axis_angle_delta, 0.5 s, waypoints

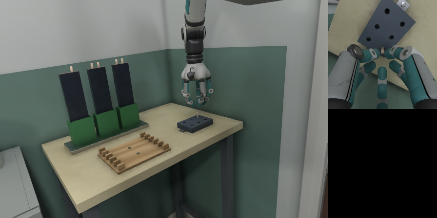R 417 -517 82, 0 1 -100, 76 -65 -1, 25, tips 0 -21 146, 19 -6 147, 12 17 146, -12 17 147, -20 -6 147. Base. Camera 86 246 337, 51 -80 -31, -86 -50 -10

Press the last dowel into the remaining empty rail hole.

position: -0.1 -0.1 -1.1; rotation: -1.00 -0.05 0.00 0.3; thumb: 0.0 0.1 0.0; index: 0.0 0.0 0.0; middle: 0.0 0.0 0.0; ring: 0.0 0.0 0.0; little: 0.0 0.0 0.0
base: 0.0 0.0 0.0
